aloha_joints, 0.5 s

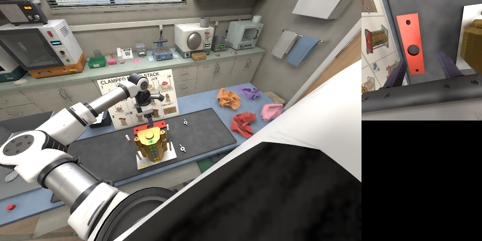R joints -35 94 88 106 84 91 28, 704 -149 116, -2 0 -100, -99 15 2, 68. Torso joints 672. Base. Camera 235 -44 611, 55 -37 -75, -56 -83 0
[-0.616, 1.648, 1.535, 1.842, 1.471, 1.590, 0.492, 0.62, 0.672, 0.000, 0.000, 0.000]

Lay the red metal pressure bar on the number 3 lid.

[-0.566, 1.571, 1.631, 1.751, 1.570, 1.510, 0.637, 0.62, 0.672, 0.000, 0.000, 0.000]
